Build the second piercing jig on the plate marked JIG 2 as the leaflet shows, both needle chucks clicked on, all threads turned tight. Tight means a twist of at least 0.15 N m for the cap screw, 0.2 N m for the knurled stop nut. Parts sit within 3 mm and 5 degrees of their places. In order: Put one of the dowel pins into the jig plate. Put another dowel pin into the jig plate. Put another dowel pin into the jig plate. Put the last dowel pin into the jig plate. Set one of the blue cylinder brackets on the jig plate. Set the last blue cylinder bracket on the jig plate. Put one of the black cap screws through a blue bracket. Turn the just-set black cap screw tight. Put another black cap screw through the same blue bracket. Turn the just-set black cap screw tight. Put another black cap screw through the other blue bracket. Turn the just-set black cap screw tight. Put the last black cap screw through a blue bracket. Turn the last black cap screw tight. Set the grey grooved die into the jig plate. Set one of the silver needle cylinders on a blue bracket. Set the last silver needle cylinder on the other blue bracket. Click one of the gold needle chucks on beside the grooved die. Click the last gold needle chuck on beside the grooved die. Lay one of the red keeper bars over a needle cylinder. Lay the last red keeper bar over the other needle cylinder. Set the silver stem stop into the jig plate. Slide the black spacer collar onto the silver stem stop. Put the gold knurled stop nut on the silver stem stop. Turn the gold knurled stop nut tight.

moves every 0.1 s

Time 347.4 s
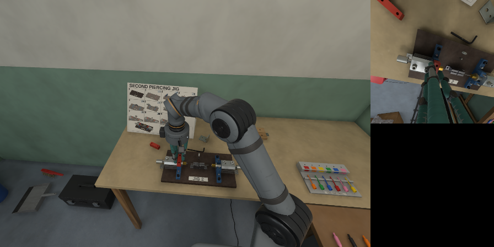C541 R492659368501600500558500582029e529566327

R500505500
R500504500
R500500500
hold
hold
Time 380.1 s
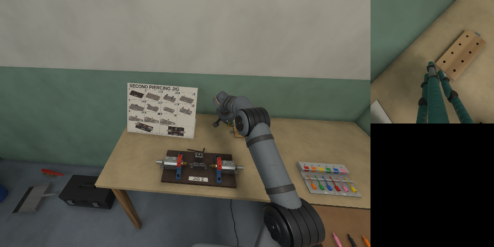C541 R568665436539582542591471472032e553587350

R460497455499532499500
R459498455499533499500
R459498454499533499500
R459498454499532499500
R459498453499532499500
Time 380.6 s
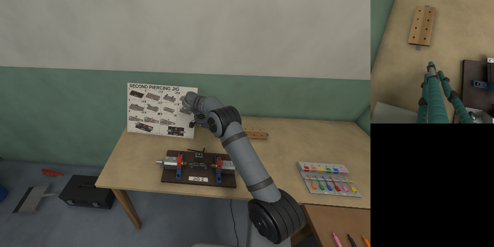C541 R549663414555582516564471429032e530587350

R459497453499532499500
R458497454499532499500
R460498457499530500500
R463499460499527500500
R472502469499521500500
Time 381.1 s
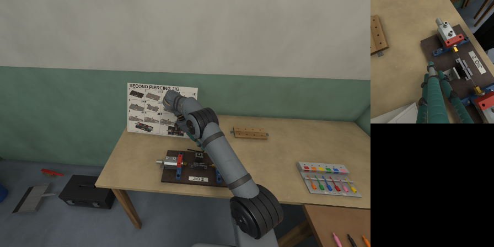C541 R525661388555582481511471405032e513590352

R482507480499514500500
R492509490499508500500
R497507497
R499503499
hold
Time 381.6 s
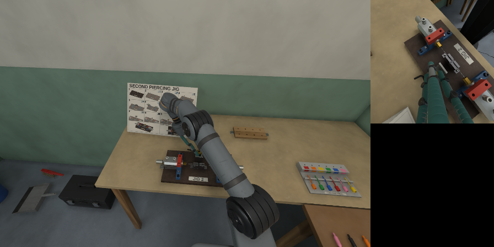C541 R520664383552581473498470405032e511593352

hold
hold
hold
R500500500
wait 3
R500500501500500498500
R500500501499499497500
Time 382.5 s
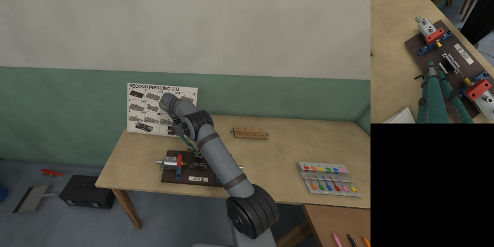C541 R520664383552581473497470405032e510594353

R500502500
R500505500
R501506500
R500506500
R500505500
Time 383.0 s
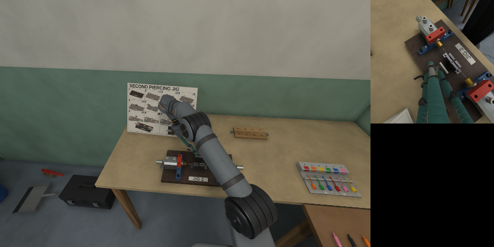C541 R520666383554580473498470405032e509595353

R500500500
hold
hold
hold
hold
hold
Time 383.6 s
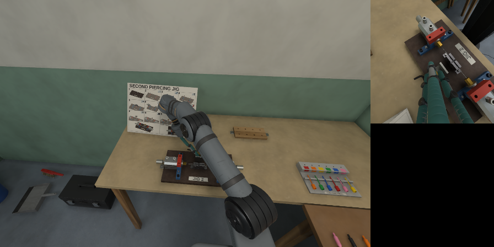C541 R520666383554580473498470405032e509595353

R500500500500500500510
hold
hold
hold
R500496500
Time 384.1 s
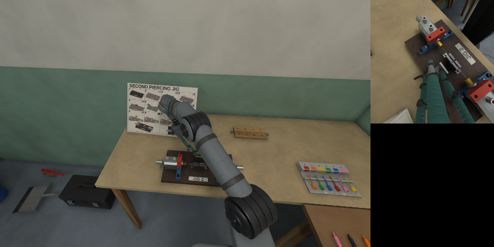C541 R520666383554580473498470405042e509595353

R500487500
R500481500501498503489
R500482501505493511500e522462484
R501488501508489519500
R500493500509486526500
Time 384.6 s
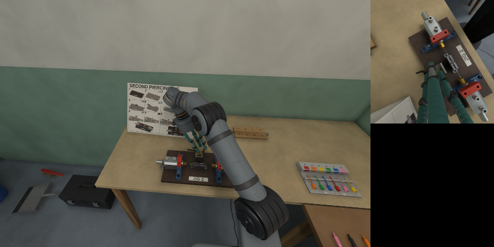C541 R520658384540591486515479403031e518581346

R498495500508484529500
R497496500507484529500
R497500500505486525500
R498509500502492516500
R499515501501497508500
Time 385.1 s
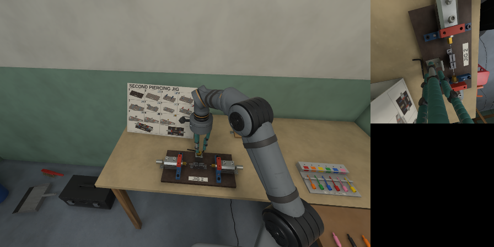C541 R519660384502600500541499409031e543569333

R499513501500499503500
R500507500
hold
hold
hold
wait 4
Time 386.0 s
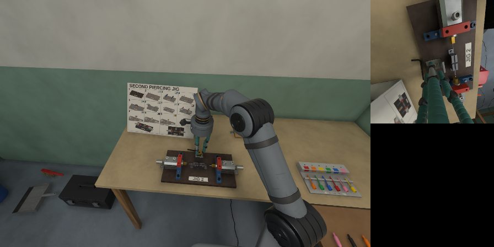C541 R519663383501600500542500409031e544570334

R500502500500477500500
R500503500500455500500
R500503500500448500500
R501503500500448500500
R501503500500448500500
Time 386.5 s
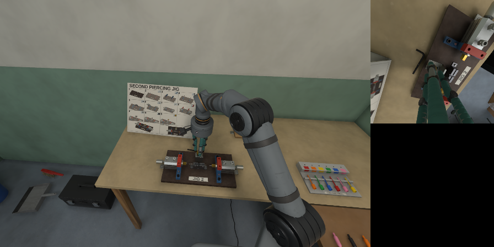C541 R519664383500600500592500461031e544569334

R500502500500448500500
R500503500500447499500
R500503500500447499500
R500503500500448500500
R501502500500448500500e501503501
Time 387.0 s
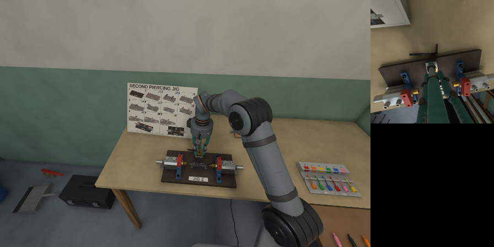C541 R519666383501600500583499556031e543569334

R501502500500447500500
R500503500500447500500
R500503500500448499500
R500503501500447499500
R500502500500447500500
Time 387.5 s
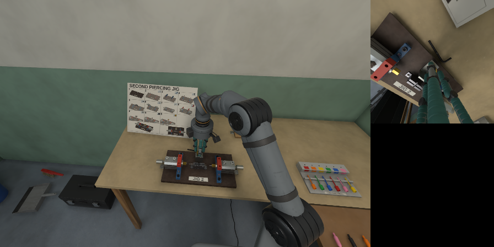C541 R519667384501600500497500600031e543570335

R500502500500448500500
R500502500500448499500
R500503500500447499500
R500502500500447500500e501503501
R500501500500451500500
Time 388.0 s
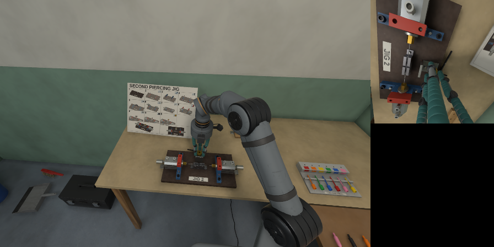C541 R519669383501600500414501551031e543570335

R500501500500470500500
R499501500500490500500
hold
hold
R501499500500522500469
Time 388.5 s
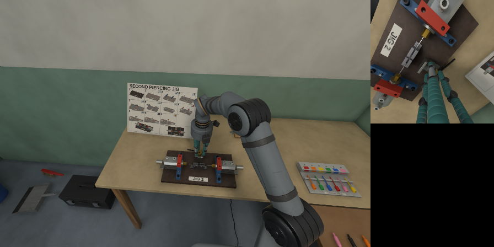C541 R519669384501600500404501527031e543571335

R500500500500544500500
R500500500500551500500
R500500501500552500500
R501500500500552500500e502502498
R501500500500552500500
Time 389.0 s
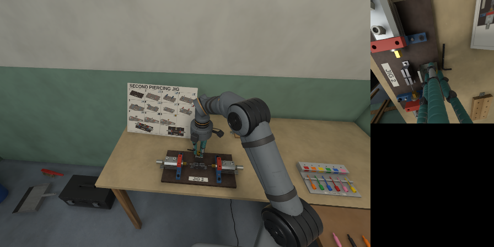C541 R519669383501600500462500593026e543571335

R501500500500552500500
R501500500500552500500
R501500500500552501500
R501500500500552500500
R501500500500551500500e502503499
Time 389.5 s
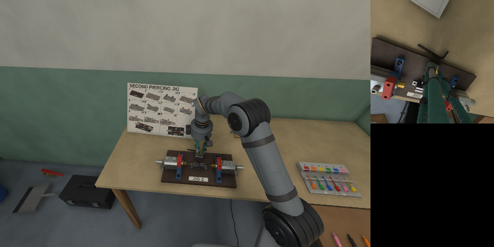C541 R519669383501600500557499582026e543571335

R501500500500551500500
R501500500500552500500
R501499500500552500500
R501499500501552500500
R501499500501552500500
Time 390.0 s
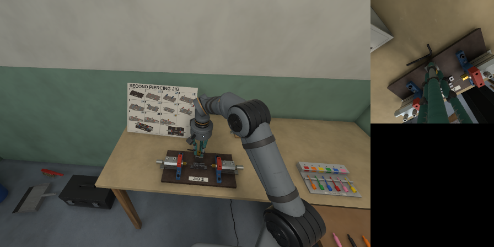C541 R519669383501600500600499498026e543571335

R501499500500552500500
R501499500500552500500e502503499
R501499500501551500500
R501499500501551500500
R501499500500552500500
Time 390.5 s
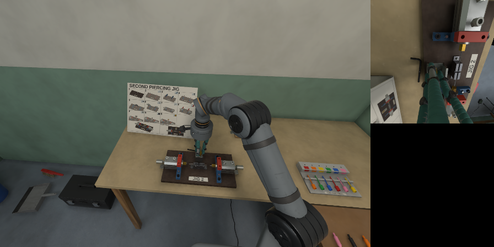C541 R519669383501600500554500416026e544572335

R501499500500552500500
R501499500500552500500
R501499500500552500500
R501499500500552500500e502503499
R501499500501552500500
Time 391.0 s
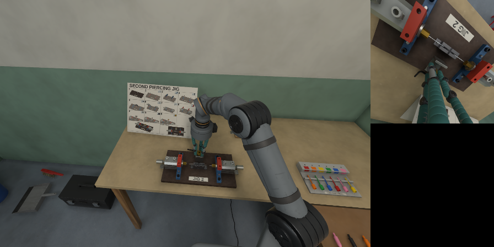C541 R519669383501600500459500409026e544573335

R501499500501552500500
R501499500500548500500
R501499500500531500500
R501499500500512500510
R501499500500504500505
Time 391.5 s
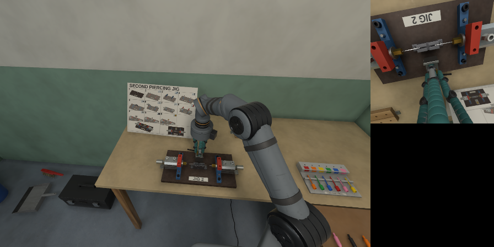C541 R519669383501600500411501454027e544573335

R501499500500499500500
R499500500500479500500
R499500500500458500500
R499500500500449500500
R500500500500448500500
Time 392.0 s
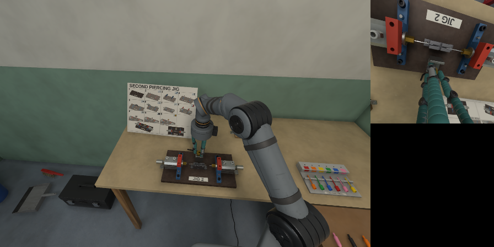C541 R519669384501600500436501423031e544572335

R500500500500448500500
R500500500500448500500e501502500
R500500500500448500500
R500500499500448500500
R499500500500448500500
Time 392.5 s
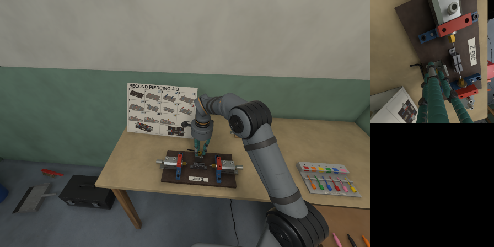C541 R519669384500600500529500404031e544572335

R500500500500448499500
R501500500500448500500
R500500500500448500500
R500500500500448500500
R500500500500448500500
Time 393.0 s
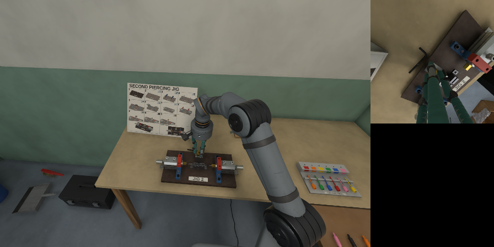C541 R519669383501600500598499482031e543571335

R500500500500448500500
R500500500500448499500e499502500
R500500500500448499500
R500500500500448500500
R500500500500448500500
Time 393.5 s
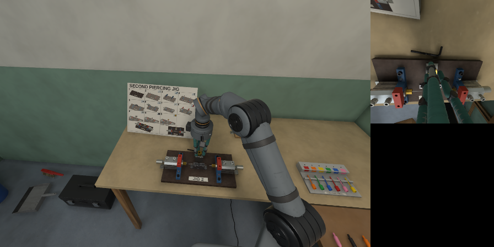C541 R519669384501600500576499565031e543571335

R500500500500448500500
R500500500500448499500
R500500500500448499500
R500500500500448500500
R500500500500448500500
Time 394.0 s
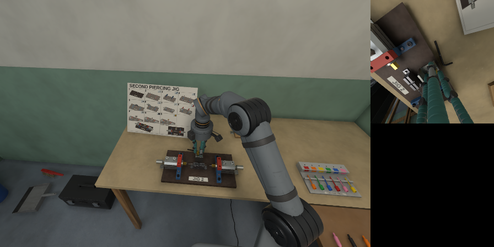C541 R519669383501600501487500599031e543570335

R500500500500448499500e500503500
R500500500500448499500
R500500500500448500500
R500500501500451500500
R500500500500466500500
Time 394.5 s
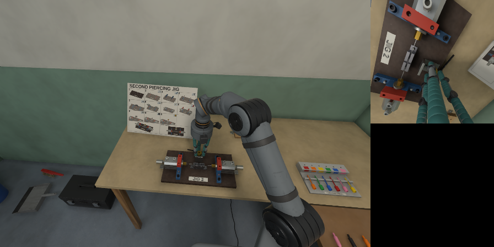C541 R519669384501600501410500544031e543570335

R500500500500483500469
R500500500500494500500
R500500500500497500500
hold
hold
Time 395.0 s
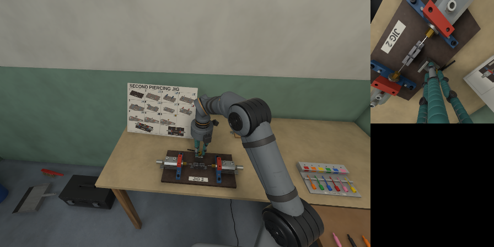C541 R519669383500600500402500519027e543570335

hold
hold
hold
R501500500500522500500
R501500500500545500500
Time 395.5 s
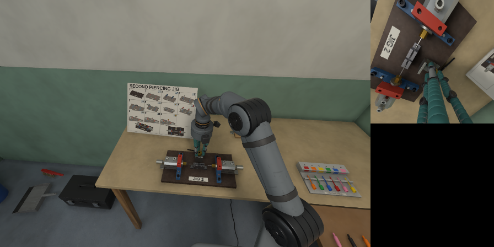C541 R519669383500600501409500541026e543570335

R501500500500552500500
R501500500499553500500
R501500500499553500500e501504501
R501500500500552500500
R501500500500552501500
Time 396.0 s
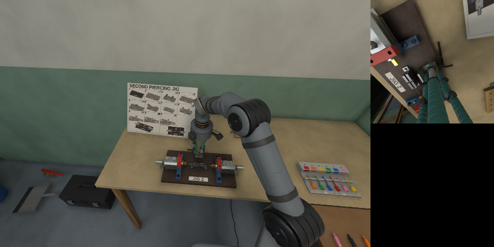C541 R519669383501600500485500599026e543571335

R501500500500553501500
R501499500500553501500
R501499500500552501500
R501499500500552501500
R501499500500553501500e503503499
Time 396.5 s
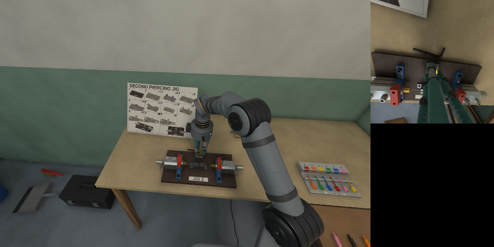C541 R519669383500600500575500566026e543570335

R501499500500553501500
R501499500500552501500
R501499500500552501500
R501499500500553501500
R501499500500553501500
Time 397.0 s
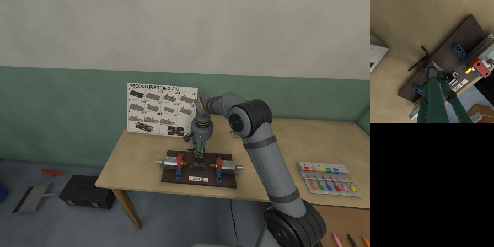C541 R519669383500600500598500482026e544571335

R501499500500552500500
R501499500500552500500e501503499
R501499500500553501500
R501499500500553501500
R501499500500553500500
